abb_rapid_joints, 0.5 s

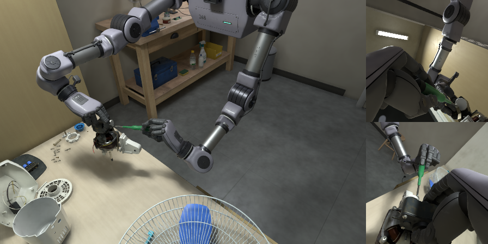R joints 72 -5 19 46 -100 -99, 630 -75 253, -5 19 -98, -32 93 19, 37, tips 15 13 124, 22 63 125, 5 66 125, -12 43 55, -28 40 51. L joints 18 -2 50 -52 85 41, 539 54 250, 53 -84 -3, 21 16 -97, 5, tips 16 -34 123, 21 -58 126, 5 -51 123, -12 -43 56, -28 -41 50. Torso joints 512. Base. Camera 889 581 797, -54 -53 -65, -67 74 -4
T_ROB_R: MoveAbsJ [71.7,-5.5,19.5,45.7,-100.4,-99.0], vmax, fine, tool0;
T_ROB_R: g_MoveTo 37.3;
T_ROB_R: Set_thumb [15.2,12.5,124.3];
T_ROB_R: Set_index [21.9,63.2,125.3];
T_ROB_R: Set_middle [5.0,66.4,125.1];
T_ROB_R: Set_ring [-11.8,42.9,55.5];
T_ROB_R: Set_little [-27.8,40.3,50.7];
T_ROB_L: MoveAbsJ [18.0,-2.0,50.2,-52.1,84.8,41.0], vmax, fine, tool0;
T_ROB_L: g_MoveTo 5.3;
T_ROB_L: Set_thumb [16.4,-34.3,123.3];
T_ROB_L: Set_index [21.4,-58.3,125.6];
T_ROB_L: Set_middle [5.0,-51.0,123.2];
T_ROB_L: Set_ring [-11.8,-42.6,55.8];
T_ROB_L: Set_little [-27.9,-40.7,50.5];
Set_torso [512.0];
Set_base [0.0,0.0,0.0];

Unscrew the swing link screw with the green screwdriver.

T_ROB_R: MoveAbsJ [72.2,-5.6,18.8,46.2,-99.9,-98.9], vmax, fine, tool0;
T_ROB_R: g_MoveTo 22.0;
T_ROB_R: Set_thumb [19.9,48.8,115.1];
T_ROB_R: Set_index [21.9,54.2,122.0];
T_ROB_R: Set_middle [4.0,53.4,119.1];
T_ROB_R: Set_ring [-11.6,42.2,56.0];
T_ROB_R: Set_little [-27.4,39.8,50.9];
T_ROB_L: MoveAbsJ [6.8,-7.4,67.6,-47.7,59.7,68.1], vmax, fine, tool0;
T_ROB_L: g_MoveTo 0.0;
T_ROB_L: Set_thumb [23.7,-60.7,111.5];
T_ROB_L: Set_index [19.4,-37.3,116.6];
T_ROB_L: Set_middle [5.0,-45.8,120.8];
T_ROB_L: Set_ring [-11.6,-42.3,56.1];
T_ROB_L: Set_little [-27.6,-40.4,50.4];
Set_base [0.0,-0.1,0.0];
